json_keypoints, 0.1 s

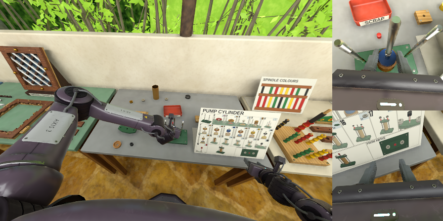R 368 -423 97, 68 -18 -71, -25 -97 0, 50. L 531 0 111, 69 -18 -70, -26 -97 0, 38. Base. Camera 134 6 710, 67 7 -74, 10 -99 0
{"right": {"points": [285.9, -401.6, 181.9, 376.9, -389.0, 97.1, 359.1, -456.6, 96.9]}, "left": {"points": [448.4, 21.4, 195.6, 523.2, -28.6, 111.1, 538.1, 27.6, 111.1]}, "base": [0.0, 0.0, 0.000]}

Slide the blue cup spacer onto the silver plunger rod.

{"right": {"points": [285.8, -401.2, 182.1, 376.7, -388.8, 97.3, 359.0, -456.3, 97.1]}, "left": {"points": [448.4, 21.5, 196.0, 521.1, -35.8, 111.3, 539.9, 34.9, 111.2]}}
